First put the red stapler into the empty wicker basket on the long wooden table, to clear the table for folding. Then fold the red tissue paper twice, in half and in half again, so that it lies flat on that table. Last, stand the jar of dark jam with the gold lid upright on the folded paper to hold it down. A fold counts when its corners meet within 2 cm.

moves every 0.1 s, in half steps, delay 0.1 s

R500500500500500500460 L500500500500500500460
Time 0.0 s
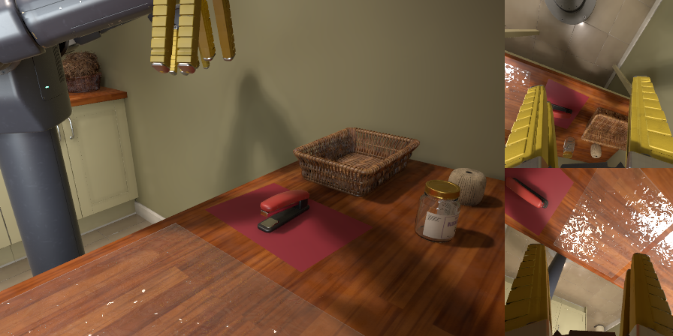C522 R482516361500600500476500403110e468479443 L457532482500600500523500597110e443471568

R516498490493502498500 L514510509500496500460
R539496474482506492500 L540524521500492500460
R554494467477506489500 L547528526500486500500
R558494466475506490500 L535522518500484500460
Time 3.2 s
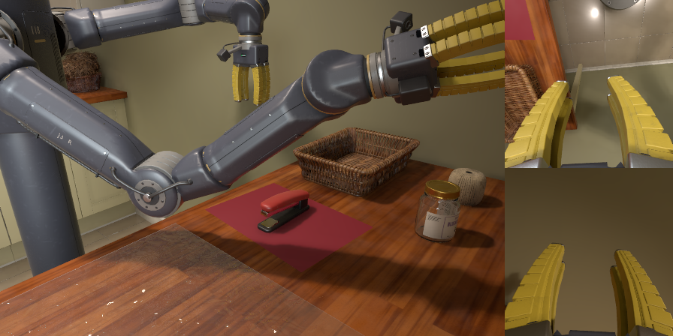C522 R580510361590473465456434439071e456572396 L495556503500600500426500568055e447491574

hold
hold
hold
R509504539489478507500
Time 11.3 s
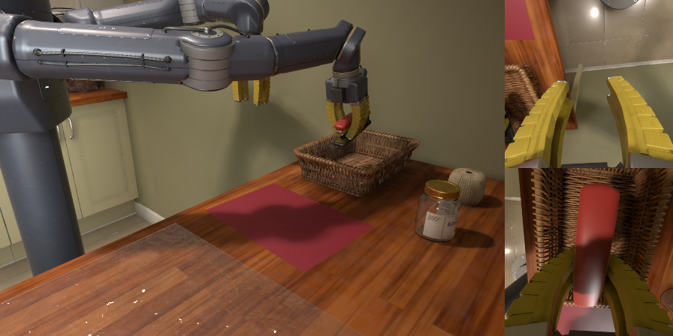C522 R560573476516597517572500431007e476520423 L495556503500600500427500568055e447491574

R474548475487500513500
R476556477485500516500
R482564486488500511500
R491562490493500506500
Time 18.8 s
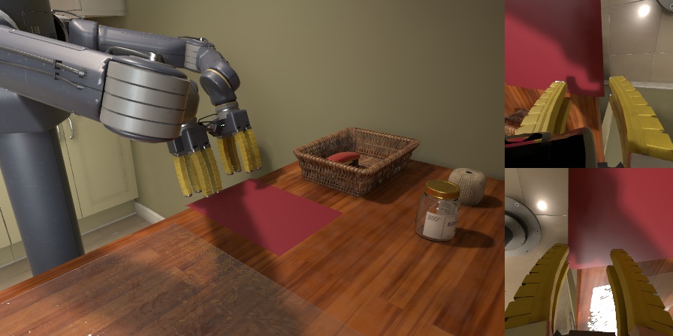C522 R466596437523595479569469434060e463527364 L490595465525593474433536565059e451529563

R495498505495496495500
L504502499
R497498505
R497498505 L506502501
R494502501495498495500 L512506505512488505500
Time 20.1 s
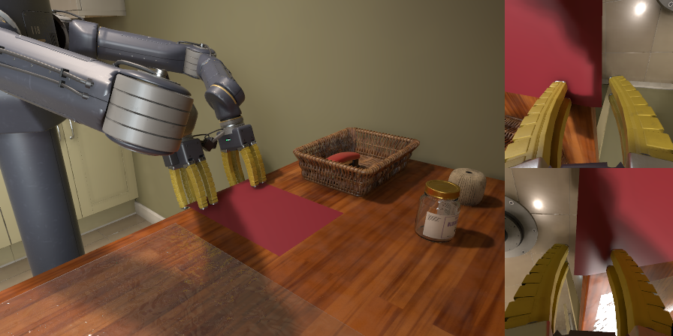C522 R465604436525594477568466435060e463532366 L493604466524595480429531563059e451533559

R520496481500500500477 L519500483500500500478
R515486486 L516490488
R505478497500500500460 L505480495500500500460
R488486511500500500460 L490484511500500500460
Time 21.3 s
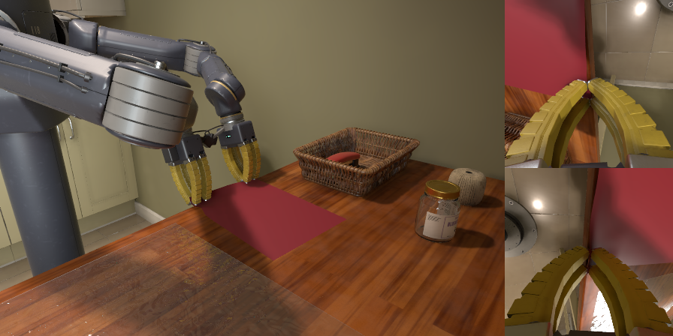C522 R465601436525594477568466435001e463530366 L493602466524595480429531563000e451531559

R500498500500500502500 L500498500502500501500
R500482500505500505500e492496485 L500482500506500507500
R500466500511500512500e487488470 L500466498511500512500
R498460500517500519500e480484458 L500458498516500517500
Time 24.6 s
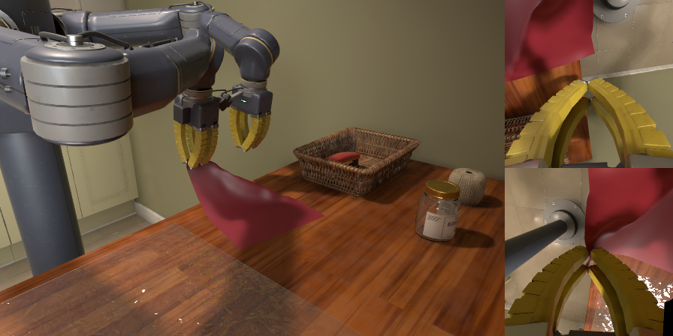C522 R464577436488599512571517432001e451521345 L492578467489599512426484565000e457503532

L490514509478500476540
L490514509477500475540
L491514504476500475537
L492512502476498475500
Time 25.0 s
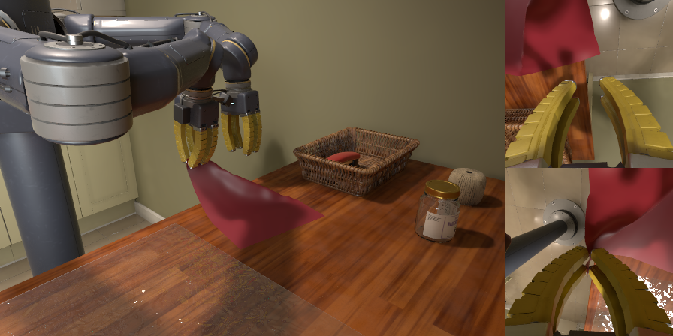C522 R464577436488599512571517432001e451521345 L490581468507600496425508566040e456510549

L490514502477498475500
L489514498476500475500
L491514496476500475500
L491516496477500475500
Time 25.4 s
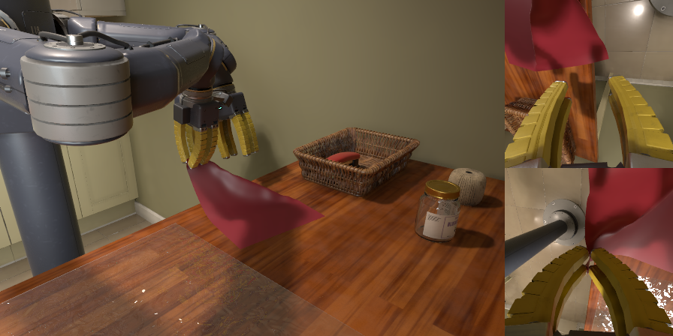C522 R464577436488599512571517432001e451521345 L488584468526594478429534561059e452519563

L487518491478500476500
L481524482481500480500
L475534473486500485500
L474538469492500492500
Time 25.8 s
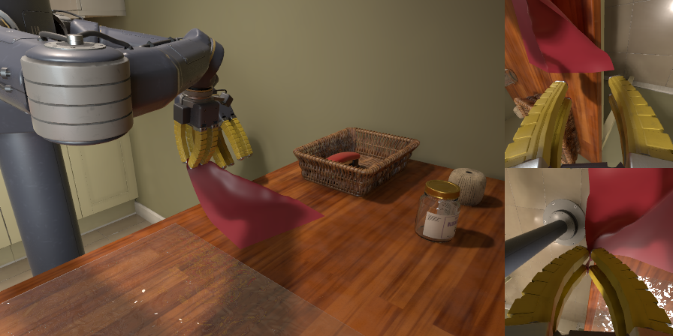C522 R464577436488599512571517432001e451521345 L484589465541584465436554555059e448531571

L477534471
L486520483
L494506493
hold
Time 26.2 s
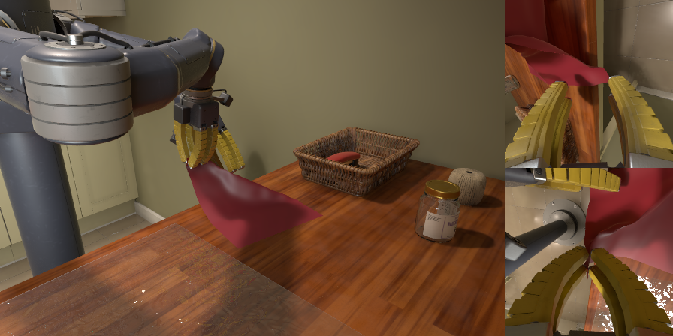C522 R464577436488599512571517432001e451521345 L480595460543582463438557553059e447538568

hold
hold
L500500502
hold
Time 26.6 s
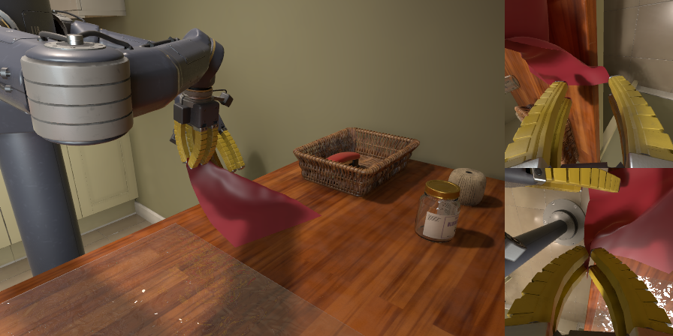C522 R464577436488599512571517432001e451521345 L480594460543582463438557553059e447538568

hold
hold
hold
hold
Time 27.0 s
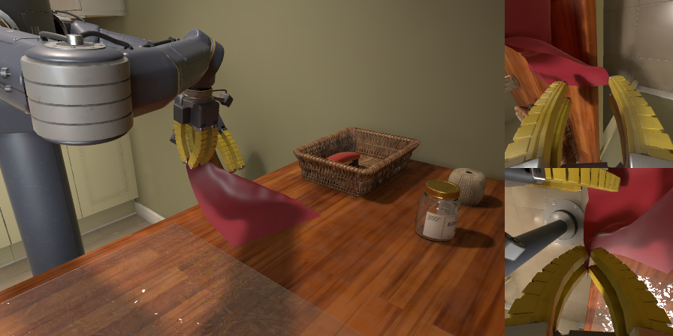C522 R464577436488599512571517432001e451521345 L480594460543582463438557553059e447538568

hold
hold
hold
hold
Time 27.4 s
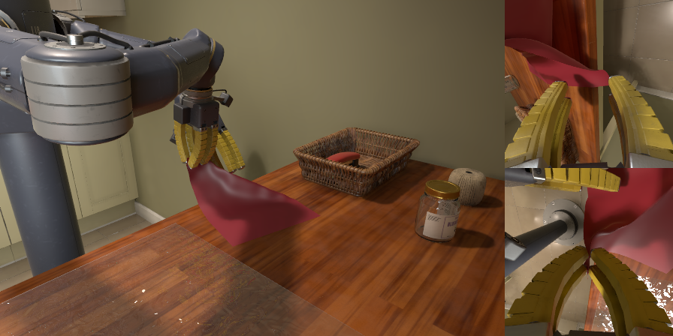C522 R464577436488599512571517432001e451521345 L480594460543582463438557553059e447538568

hold
hold
hold
hold
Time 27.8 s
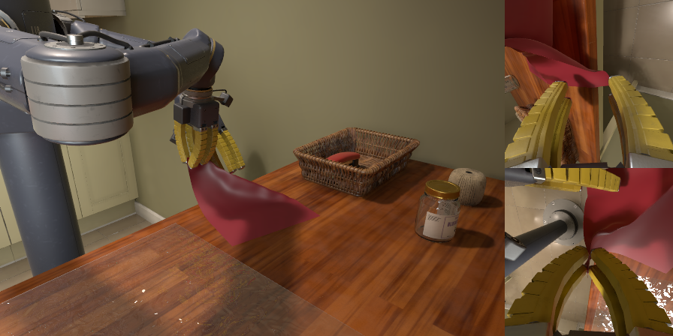C522 R464577436488599512571517432001e451521345 L480594460543582463438557553059e447538568

hold
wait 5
L494512499497488497507
L487526499496478493500e515468478
L489542498497484495500e527428467
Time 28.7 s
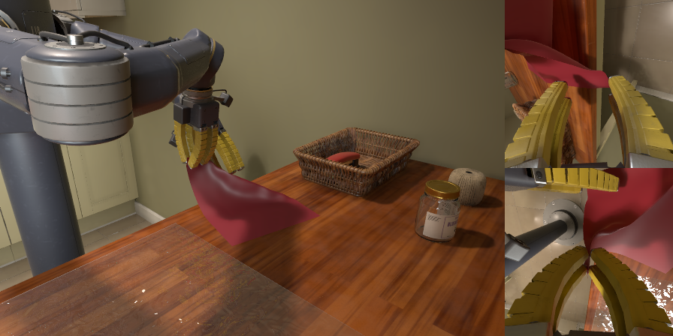C522 R464577437488599512571517432001e451521345 L479597460547581464435559549059e447540568

L500548498e528424462
L509538496e517456469
L516516490e507484480
L518498488
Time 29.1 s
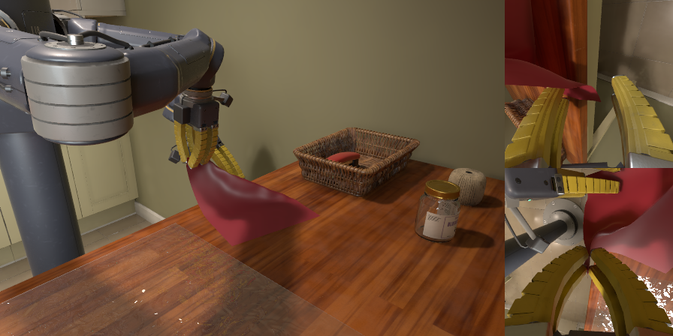C522 R464577436488599512571517432001e451521345 L480605459550579466435561545067e452526560

L516488488
L509488494
hold
hold
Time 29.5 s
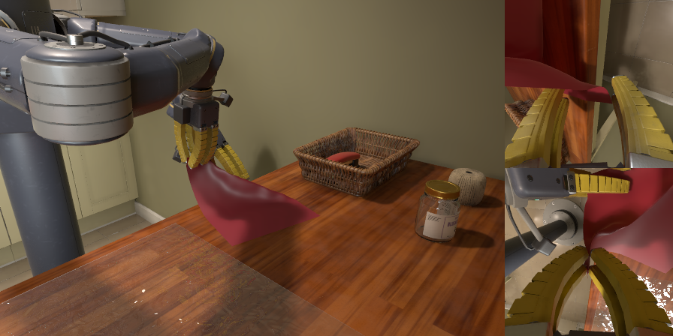C522 R464577436488599512571517432001e451521345 L483603457550580466434560545067e453525558

L500500498500500500460
L500500498500500500460
L500500500500500500460
hold
L500500500500500500460
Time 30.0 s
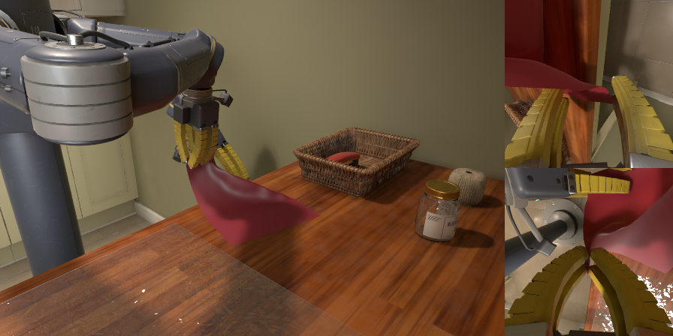C522 R464577436488599512571517432001e451521345 L483603457550580466434560545065e453525558

L500500500500500500460
L500500500500500500460
L500500500500500500471
hold
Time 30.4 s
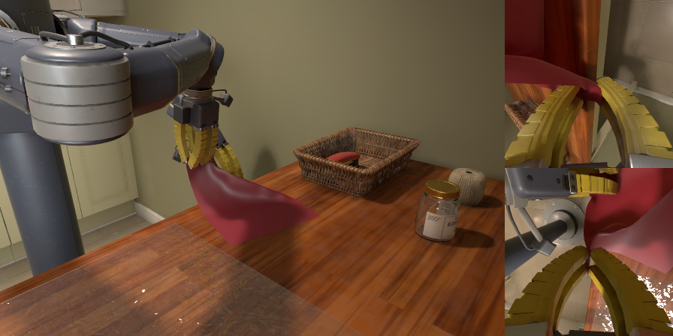C522 R464577436488599512571517432001e451521345 L483603457550580466434560545015e453525558

hold
L502498501
L515486511502500501500
L526472521505502505500
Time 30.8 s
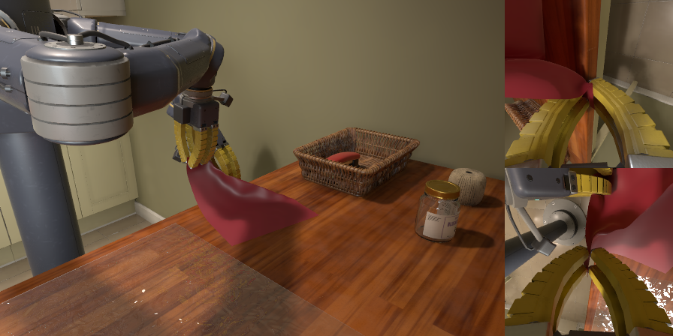C522 R464577436488599512571517432001e451521345 L483603457550580466434560545000e453525558

L526466525512506514500
L524468523520510522500
L521470518525510527500
L516470515525510527500
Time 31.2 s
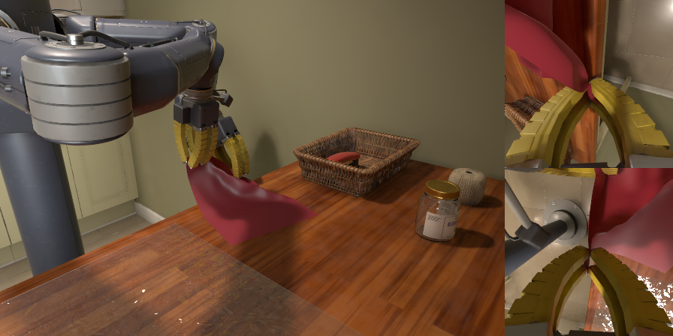C522 R464577436488599512571517432001e451521345 L488596462540587471431550553000e454513559

L513470511525512527500
L511472512525510529500
L508474508525510527500
L508472508525512527500
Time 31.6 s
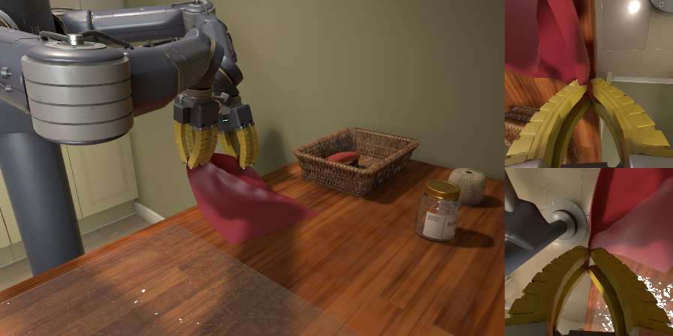C522 R464577436488599512571517432001e451521345 L492590465519597486428524566000e455499549

L508468508525512527500
L508464506525510527500
L505460503523510525500
L502460500520508522500
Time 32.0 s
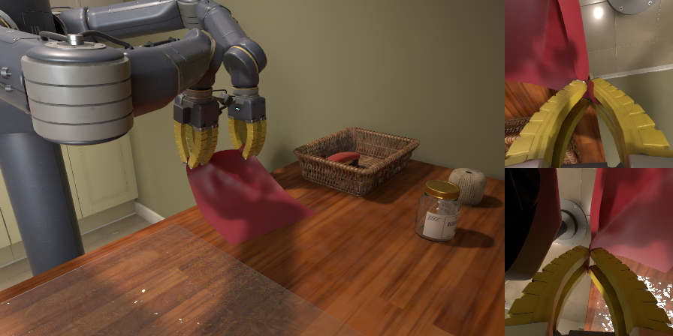C522 R464577436488599512571517432001e451521345 L493583467499600504432496573000e455493535

L500476500511506512500
L500492500505502503500
L500500502
hold
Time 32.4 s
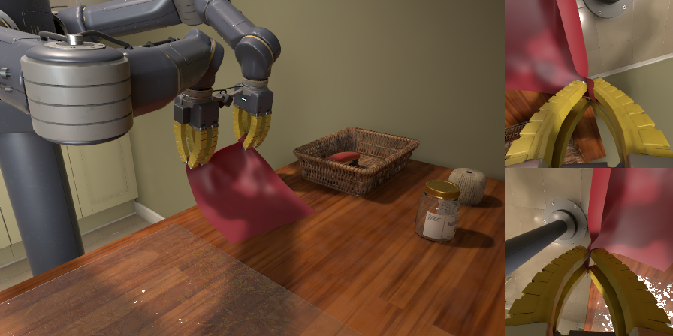C522 R464577437488599512571517432001e451521345 L494577467489598513436483575000e455489526

hold
hold
hold
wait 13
R507494494500504500500 L514498488498504499500
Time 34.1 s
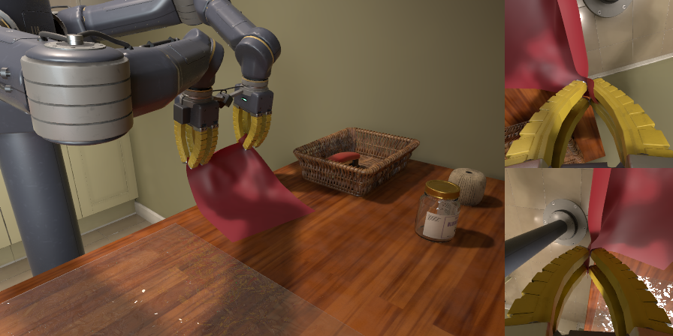C522 R464577436488599512571517432001e451521345 L494577467489598513436483575000e455489526

R514490488500510500500 L527496477498508499500
R517488486500514500500 L532494470498512499500
R517488484500516502500 L534494469495514497500
R517488486500516500500 L536494471495514495500
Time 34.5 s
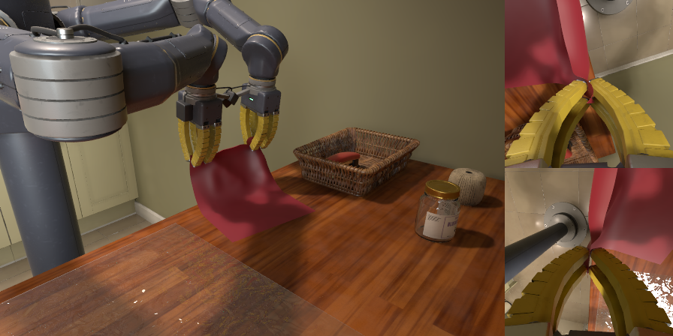C522 R467575434489598513566517427001e450520344 L499576462490599512441485579000e455491521

R519490485500516500500 L536494469497514495500
R519492483500516500500 L534496471497512497500
R517494486500512500500 L531496474497510497500
R508498492 L519498485
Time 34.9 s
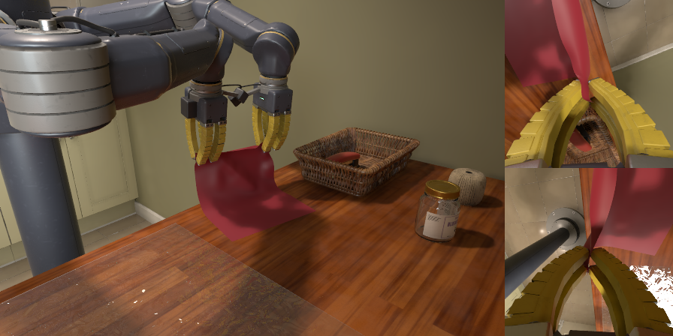C522 R471573430490598514556518419001e448518341 L507575456493599510449488585000e454494512

R501500498
L502500500
hold
hold
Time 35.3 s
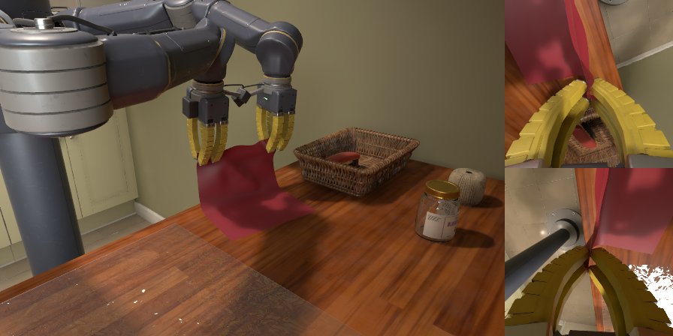C522 R471573430490598515555518419001e447517340 L509575454495599509450489586000e453496509

hold
hold
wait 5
R511500485502504501500 L511496485496502499500
R523500468 L523494468493504496500
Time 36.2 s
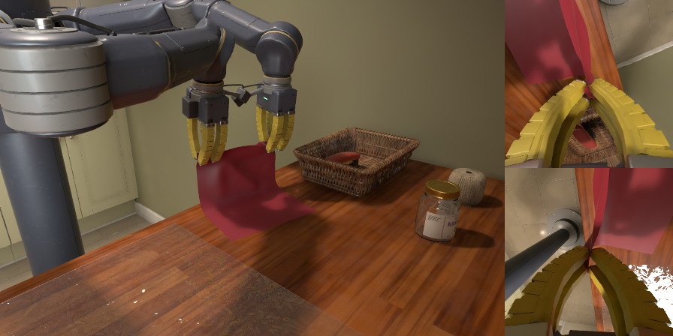C522 R471573430490598515555518419001e447517340 L509575454495599509450490586000e453496509

R529504458505502503500 L529498456488504493500
R529508458507502504500 L531504456486502491500
R529514458507502504500 L533512457483500490500
R527520459507500504500 L531520456481500490500
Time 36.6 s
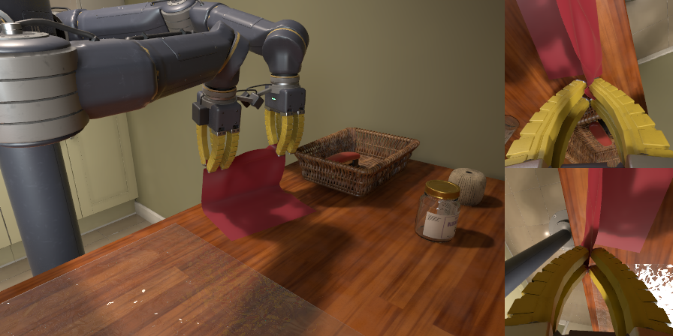C522 R478574421488597519553523418001e443518335 L515575445500600499452501588000e452500503

R526526461509500504500 L528526460481500488500
R524530461509500504500 L525530465481498488500
R522534464507500504500 L523534466481500488500
R521538468507500504500 L521538468481500490500
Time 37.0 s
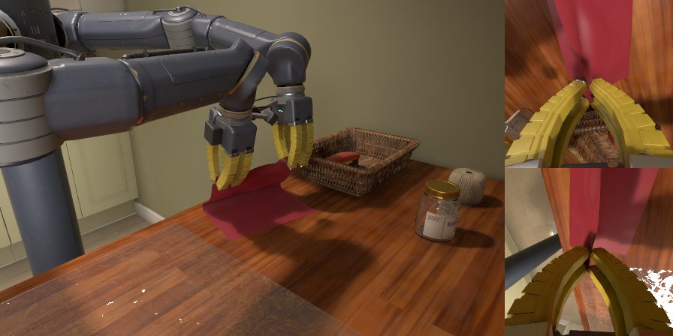C522 R483580412484595526552530420001e438522331 L521581436508599485452517586000e452507501

R520542471507500504500 L518542473483500490500
R517544475507500504500 L517542475486500491500
R512538483505500503500 L512536483488500493500
R507530488 L507528488493500496500
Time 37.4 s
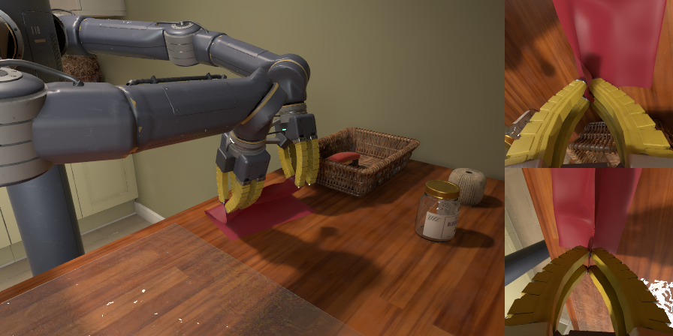C522 R488589406480593531551537422001e436526330 L525590430514596474454530583000e452516501

R503514495 L505516495
R501504498500500500500
hold
hold
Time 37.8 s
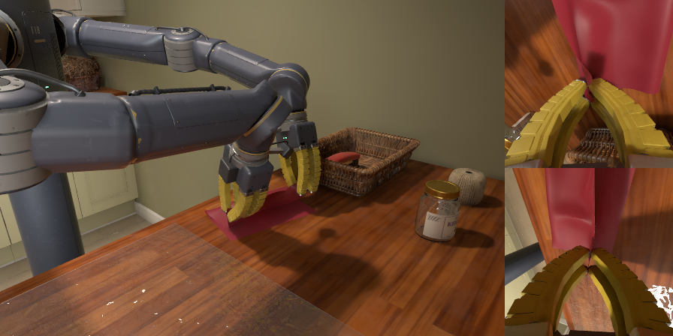C522 R488592405479593531550537422001e435528330 L526593429515595472454532583000e451520500

hold
hold
hold
L500500500500500500529
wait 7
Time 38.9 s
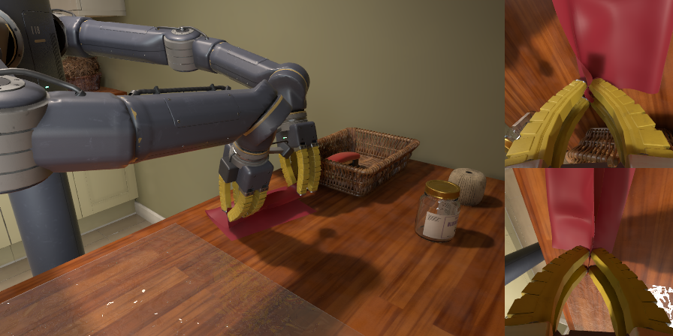C522 R488592405480593531551537422001e435528330 L526593429516595472454532583000e451520500

hold
hold
L500494500
L503474503
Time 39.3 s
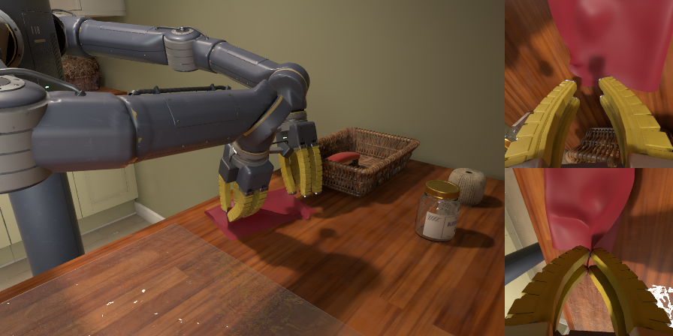C522 R488592405480593531551537422001e435528330 L526593429516595472454532583031e451520500

R500502500 L506450507
R500510500505500503500 L506426517
R501518498509502504500 L499414531
R501520498512502505500 L485428557500498502500
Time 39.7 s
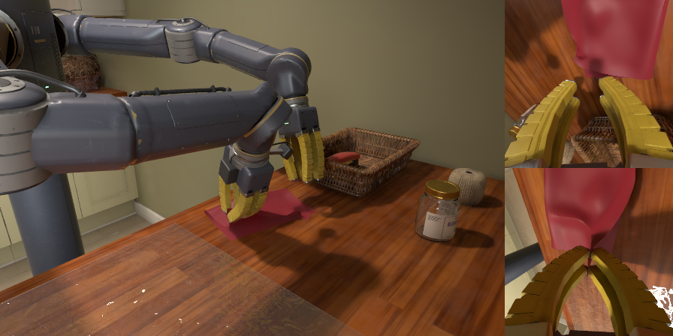C522 R488593405479592532550539423001e435529330 L527582431516595472454532583031e453512503

R501520498512502507500 L470448579503496503500
R501520498510502508500 L462466591505494505500
R501520498508500506500 L458474592508490508500
R501514498505500503500 L457478595511486512500
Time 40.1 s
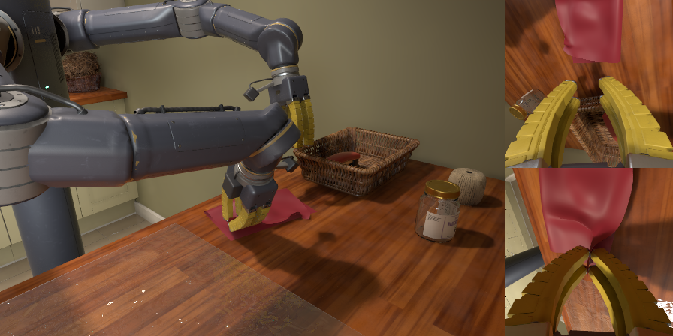C522 R489597404475588540547548426001e434532331 L521570447516595475451530582031e456498525

R500510500 L455478597511486512500
L455478595513486511500
L455478597515484513500
L457478595516484515500
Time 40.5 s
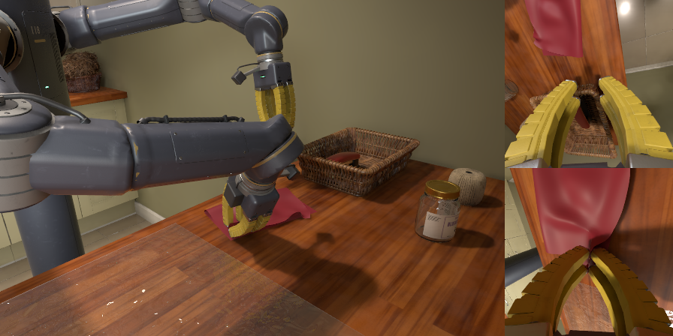C522 R489600404473587542546550427001e434533331 L512564467512598484441520578031e454487544

L457478597513484513500
L457480597513484511500
L457480595513486511500
L461480585511490510500
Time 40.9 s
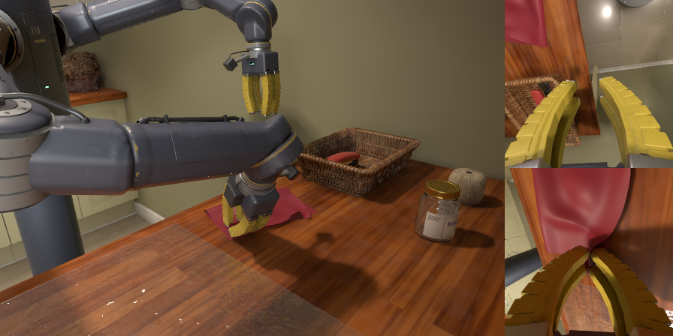C522 R489600404473587542546550427001e434533331 L502559488505600495431507572031e449477558

L467482570506494507500
L481492540503496503500
hold
hold
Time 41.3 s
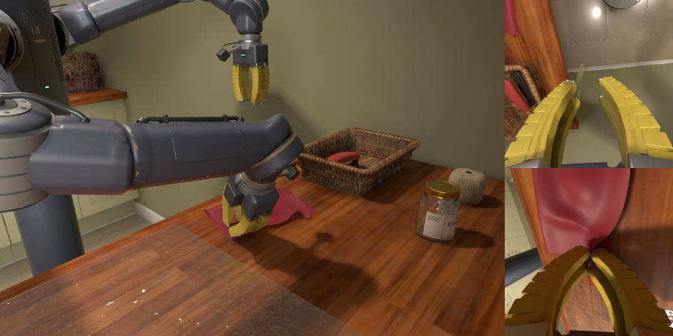C522 R489599404473587542546550427001e434533331 L495555503501600499427501568031e444472568

hold
R500500500 L500500502
hold
hold
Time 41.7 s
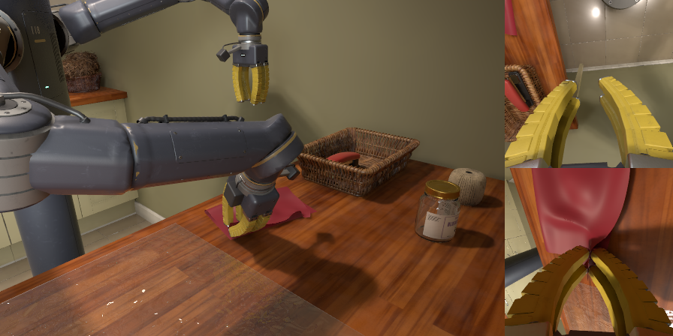C522 R489600404473587542546550427001e434533331 L495556503500600500426501568031e444472568

hold
hold
hold
hold
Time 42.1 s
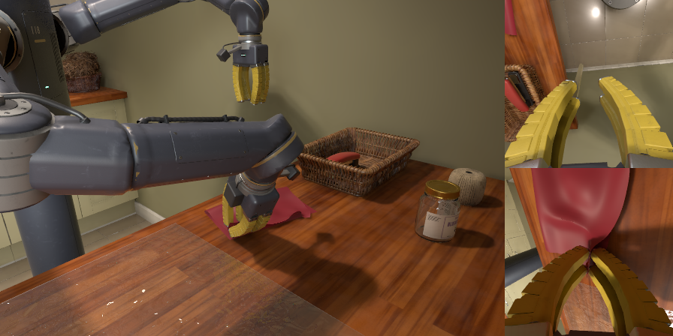C522 R489600404473587542546550427001e434533331 L495556503500600500426500568031e444472568

hold
hold
hold
hold
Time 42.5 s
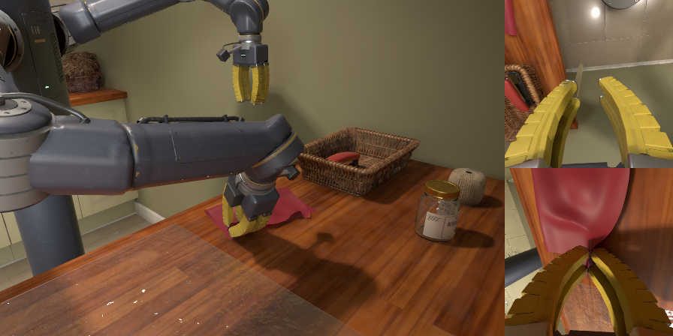C522 R489600404473587542546550427001e434533331 L495556503500600500426500568031e444472568

hold
hold
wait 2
R499500502 L500508475500492500504
R497502505 L502518450498484500511
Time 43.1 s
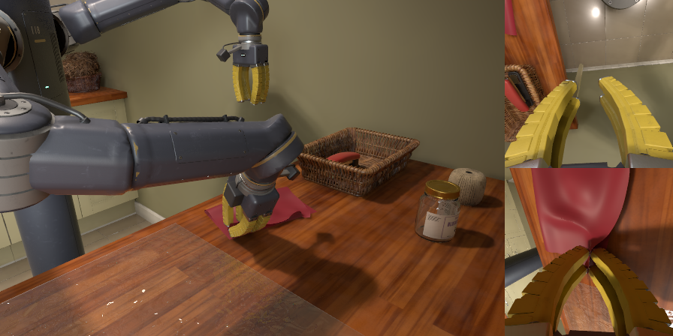C522 R489600404473587542546550427001e434533331 L495556502500600500426501567031e444472568

L503524434496476501500
R497502505 L504524429496468501511
R497504505 L502524432496466501500
R498506500 L503522436494466499504
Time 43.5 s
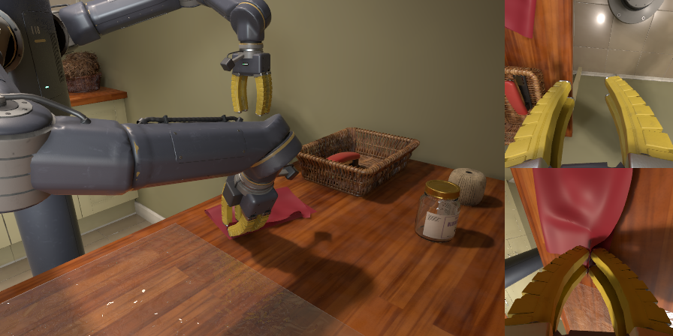C522 R488600405473587542546550427001e434533331 L496561488500600498414501551049e448477559

L503520442494466499500
R500502500 L503520444494466499504
L503518444494466499500
L501518446496466499504
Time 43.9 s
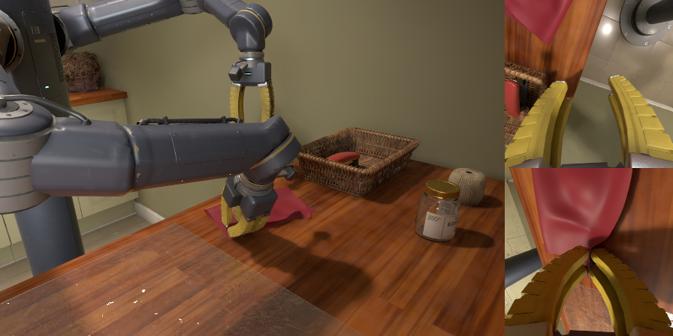C522 R488600405473587542546550427001e434534331 L496565475501600493403502526060e452482550

L502518448496466499500
L502518448494466499500
L502518448494466499500
L501518446494466501500
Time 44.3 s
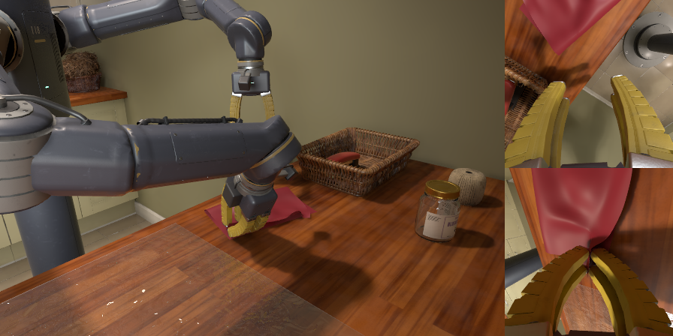C522 R488600405473587542546550427001e434534331 L497569463503599490400503500065e454486542

L503520444494466501500
L503520446496466499500
L503522442496466499500
L504526437494468499500
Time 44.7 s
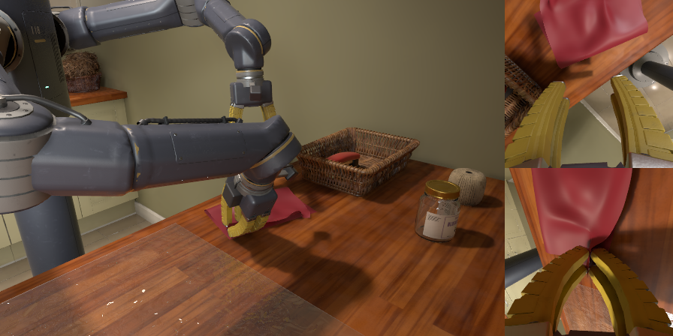C522 R488600405473587542546550427001e434534331 L498574451505599488404502473065e455491532

L509534436494468499500
L513542433496468499500
L516556430498476499500
L519564434498484499500
